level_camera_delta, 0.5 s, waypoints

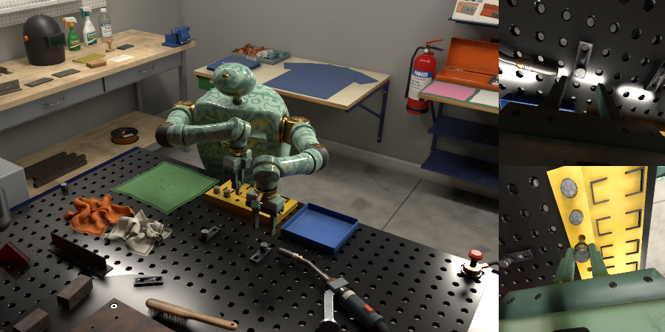R -33 921 1609, 0 100 0, 56 0 83, 25. L 55 930 1345, -1 100 0, -83 -1 56, 50. Base. Camera 1026, 0 47 88, 100 -1 0

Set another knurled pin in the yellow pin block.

R501513500500500499487 L499500500 B500500500
